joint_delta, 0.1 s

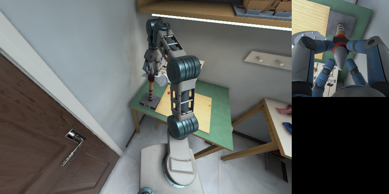R joints 5 -25 19 65 -3 97 -11, 601 117 362, 1 0 -100, 84 54 0, 42, tips 0 -31 158, 31 0 157, 0 31 157, -31 0 158. Torso joints 585. Base. Camera 17 163 773, 64 0 -77, 0 -100 0

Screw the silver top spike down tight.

R523466514480518510228501t500500500i500500500r500500500 B500500500
